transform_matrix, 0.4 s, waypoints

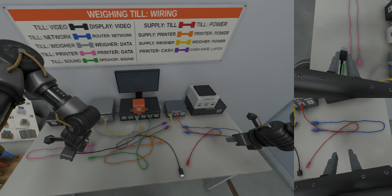R 415 -426 148, 41 7 -91, 17 -99 0, 30. L 361 355 129, 5 49 -87, 100 -9 0, 19. Base. Head 0 42. Camera 134 0 682, 74 0 -67, 0 -100 0
right matrix: 0.895 0.171 0.412 0.415 0.154 -0.985 0.073 -0.426 0.419 -0.002 -0.908 0.148; gripper: 0.030
left matrix: 0.075 0.996 0.046 0.361 0.866 -0.088 0.492 0.355 0.495 0.003 -0.869 0.129; gripper: 0.019
base: 0.000 0.000 0.000
head: 0.000 0.737

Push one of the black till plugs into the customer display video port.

right matrix: 0.894 0.171 0.414 0.414 0.154 -0.985 0.074 -0.427 0.420 -0.002 -0.908 0.148
left matrix: 0.075 0.996 0.045 0.362 0.865 -0.088 0.493 0.354 0.496 0.002 -0.869 0.129; gripper: 0.000
base: 0.000 0.000 0.086
